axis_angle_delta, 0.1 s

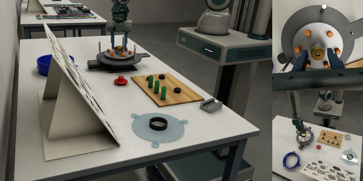R 481 -131 104, 0 0 -100, -93 37 0, 46. Base. Camera 897 981 431, -38 -82 -42, -92 40 4

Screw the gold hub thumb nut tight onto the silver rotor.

position: 0.0 0.1 0.0; rotation: 0.00 0.00 1.00 0.5; gripper: 0.6
base: 0.0 0.0 0.0
